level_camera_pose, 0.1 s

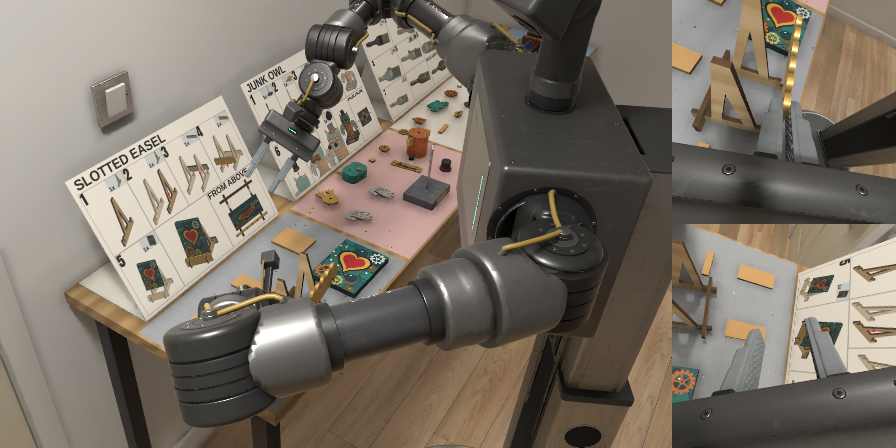R -119 706 1060, -52 70 -49, -85 -48 21, 40. L -29 830 847, 38 58 72, 91 -10 -41, 5. Base. Camera 1791, 2 61 80, 100 -3 0
R470676515448570451415452521040 L493708462538558572591490459005 B500500500

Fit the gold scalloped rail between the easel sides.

R470676515448570451415451521040 L493718459537559572589499455000
